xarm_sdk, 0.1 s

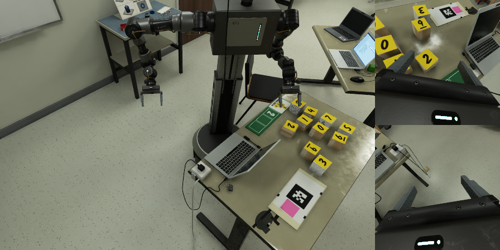R 273 -565 200, 77 4 -64, 5 -100 0, 110. L 323 322 219, 77 1 -64, 1 -100 0, 109. Base. Camera 1428 -369 1259, -67 2 -74, 3 100 0
right.set_servo_cartesian([272.8, -564.5, 199.8, 179.9, -50.0, 2.9])
right.set_gripper_position(850)
left.set_servo_cartesian([323.0, 322.3, 218.6, 179.7, -50.1, 0.9])
left.set_gripper_position(841)
base.move(0.0, 0.0, 0.0)

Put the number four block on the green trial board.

right.set_servo_cartesian([273.0, -564.6, 199.7, 179.9, -50.0, 2.9])
left.set_servo_cartesian([305.5, 356.0, 221.9, 179.8, -49.5, 6.8])
left.set_gripper_position(726)
